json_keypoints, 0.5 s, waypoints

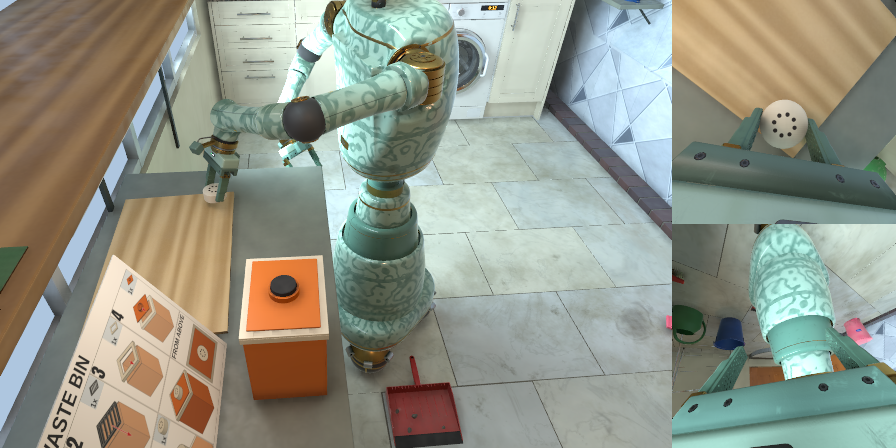R 189 -256 689, -33 56 -76, -87 -50 1, 110. L 559 76 919, 34 8 -94, 24 -97 0, 59. Base. Camera 637 1172 1672, -28 -72 -64, -93 36 1
{"right": {"points": [227.8, -322.4, 781.0, 245.0, -223.3, 688.7, 132.3, -288.1, 689.7]}, "left": {"points": [518.5, 66.5, 1031.2, 568.5, 37.9, 918.8, 549.5, 114.3, 918.5]}, "base": [0.0, 0.0, 0.000]}

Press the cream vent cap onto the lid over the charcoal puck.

{"right": {"points": [227.8, -322.2, 781.1, 245.0, -223.1, 688.7, 132.3, -288.0, 689.7]}, "left": {"points": [513.2, 221.8, 1141.3, 562.0, 203.7, 1026.8, 533.7, 273.3, 1028.4]}}
